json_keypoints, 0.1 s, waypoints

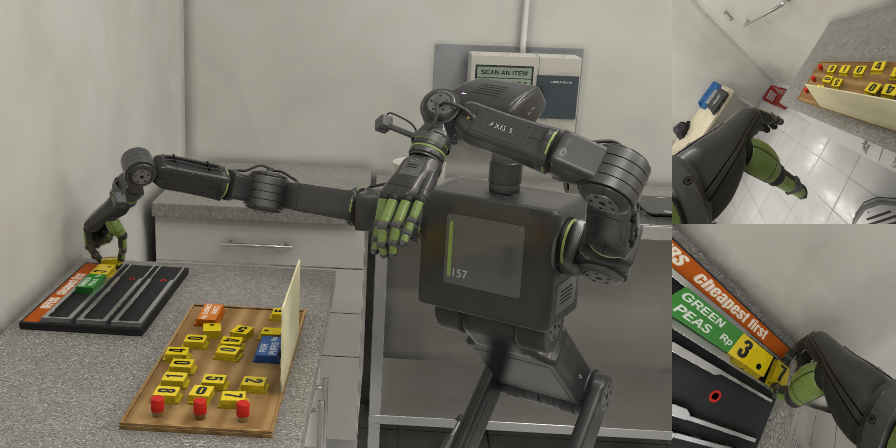R 347 -760 39, -25 3 -97, 46 -88 -14, 18, tips 16 24 124, 16 70 125, 7 45 63, -10 42 56, -22 42 51. L 427 -9 238, 0 0 -100, -100 0 0, 96, tips 15 12 123, 21 -106 124, 4 -106 125, -13 -107 122, -28 -104 102. Base. Camera 1713 714 671, -81 -53 -27, -55 83 3
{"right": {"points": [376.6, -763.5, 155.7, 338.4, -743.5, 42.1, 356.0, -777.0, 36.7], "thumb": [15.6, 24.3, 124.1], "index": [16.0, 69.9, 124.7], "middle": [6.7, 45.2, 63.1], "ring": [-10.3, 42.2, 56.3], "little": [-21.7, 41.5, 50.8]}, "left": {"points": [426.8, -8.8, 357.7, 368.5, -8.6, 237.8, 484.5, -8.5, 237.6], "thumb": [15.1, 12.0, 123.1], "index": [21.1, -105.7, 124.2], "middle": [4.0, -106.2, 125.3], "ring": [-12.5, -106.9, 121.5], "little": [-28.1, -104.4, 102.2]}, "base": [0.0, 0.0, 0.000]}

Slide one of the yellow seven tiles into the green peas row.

{"right": {"points": [383.1, -758.5, 154.0, 350.9, -749.2, 38.2, 361.3, -769.4, 36.0], "thumb": [16.3, 39.6, 120.6], "index": [17.7, 54.2, 120.7], "middle": [6.7, 43.9, 64.2], "ring": [-9.6, 41.4, 57.0], "little": [-21.3, 41.5, 50.7]}, "left": {"points": [426.7, -8.8, 357.7, 368.5, -8.7, 237.7, 484.5, -8.6, 237.6]}, "base": [-0.4, -0.5, 0.000]}
